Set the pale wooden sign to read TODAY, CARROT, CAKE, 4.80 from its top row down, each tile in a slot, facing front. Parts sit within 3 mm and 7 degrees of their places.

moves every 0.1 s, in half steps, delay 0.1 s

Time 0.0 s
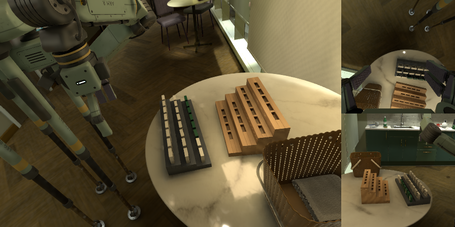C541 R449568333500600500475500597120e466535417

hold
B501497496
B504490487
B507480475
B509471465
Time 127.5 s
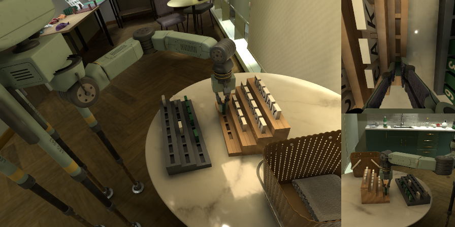C541 R531635404500600500400500502011e458571458

R500500500500498500510
R500500500500498500506
R500500500500500500500
hold
R500492500
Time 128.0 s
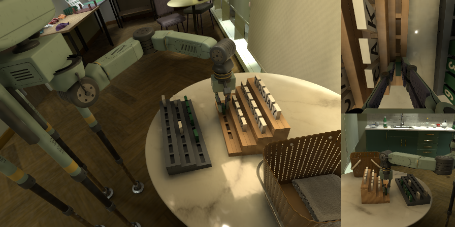C541 R531635404500600500400500501017e458570458

R500474500
R488454503
R467438510500498500500
R445438519500494500500
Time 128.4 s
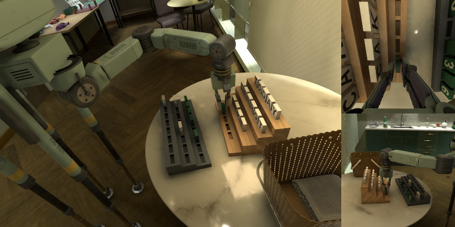C541 R529628405500600500400500501017e456566459

R427444524500492500500
R416454527500492500500e432480540
R412460529500492502500
R410470529500492502500
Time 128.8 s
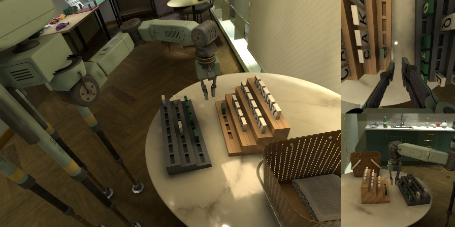C541 R514617410501600500400501496017e441561468

R408482529500492502500
R418510526500492502500
R443550519500494502500
R469566510
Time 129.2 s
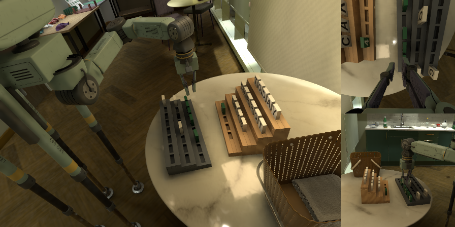C541 R496616416501600500401501490017e425562474

R488548503
R496526500
R498510500
hold
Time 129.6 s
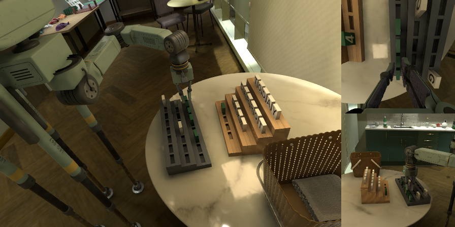C541 R493625416500600500401500489017e424565475

R500500500
hold
R502514500500500500507
R502536500
R502546500
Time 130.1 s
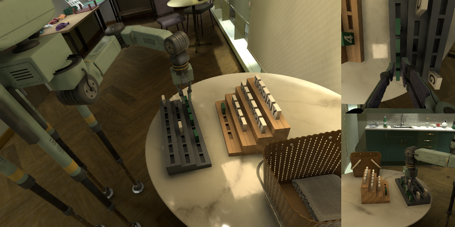C541 R493628416500600500401500489022e425566475

R500542498
R500530498
hold
R500502500
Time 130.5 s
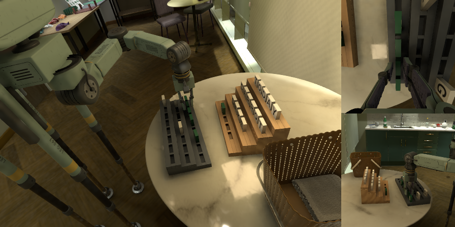C541 R494635416500600500401500489024e425569475

hold
hold
R500500500500500500476
hold
hold
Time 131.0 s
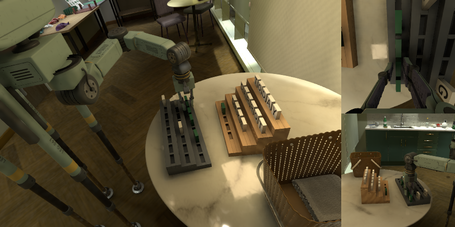C541 R494635416500600500401500489022e425569475

hold
hold
hold
hold
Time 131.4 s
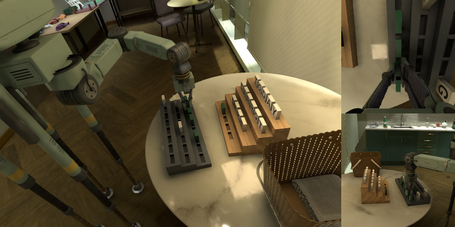C541 R494635416500600500401500489012e425569475

hold
hold
hold
R500482500
R500460500
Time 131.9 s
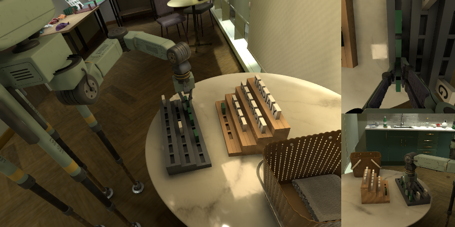C541 R494634416500600500401500489011e425569475

R502436500
R508420494
R533428480500502502500
R560442463500506502500
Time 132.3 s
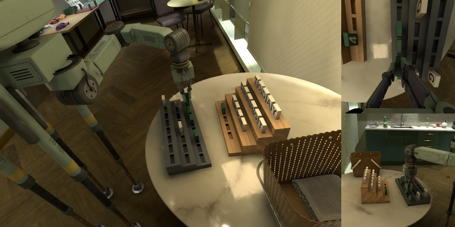C541 R496619414500600500400500490011e428561473

R577466450500508500500
R583480447500508498500
R587488445500508498500
R587494447500508498500
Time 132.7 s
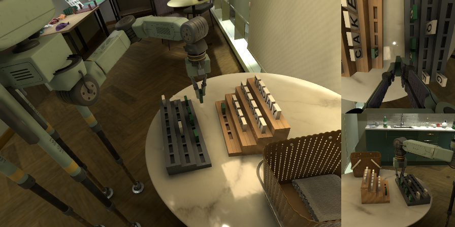C541 R514613404499600500400499496011e447558464

R583510447500508498500
R575532452500508498500
R554558465
R533574482500502498500
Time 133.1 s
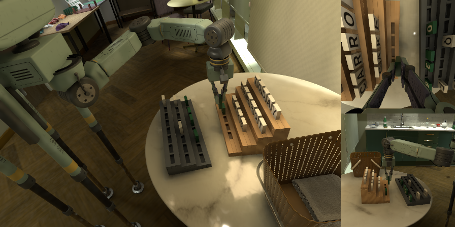C541 R529619394499600500400499501011e461561453

R516568493
R506550496
R500524500
hold
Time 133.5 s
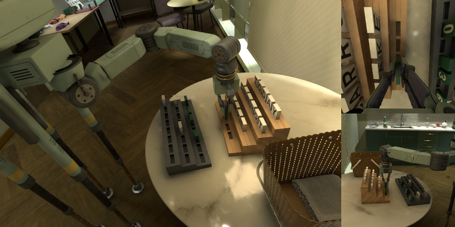C541 R531630392500600500400500501011e463567452

hold
R500502500
hold
hold
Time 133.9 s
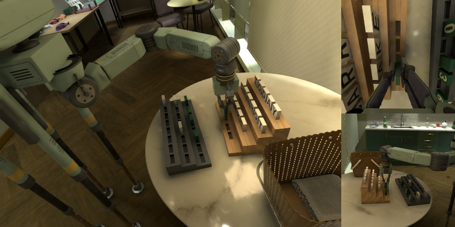C541 R531630393500600500400500501011e463567452

R500508498500502500500
R500520498
R500526498
R500524500
